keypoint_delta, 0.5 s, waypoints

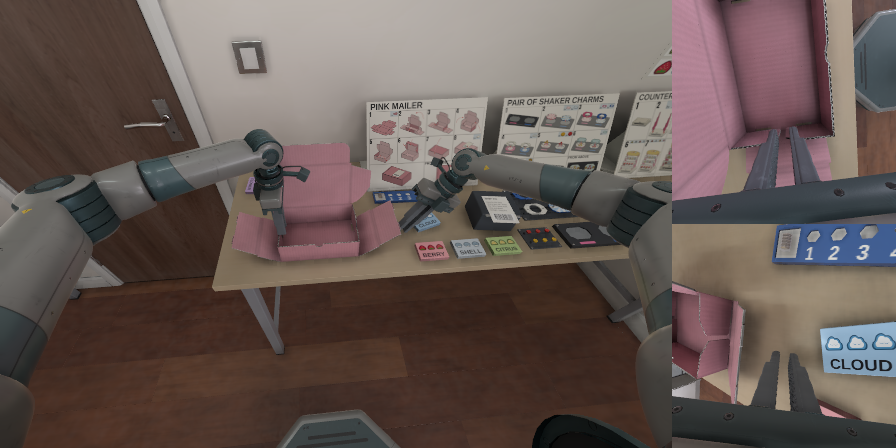R 209 626 550, -50 87 -4, 86 50 9, 14. L -159 588 514, 0 100 0, 10 0 -100, 17. Base. Head -5 48. Camera 658, 0 74 67, 100 0 0

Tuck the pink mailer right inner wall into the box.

R468482498493495500507503501 L499513501500499495499499504 B500500500
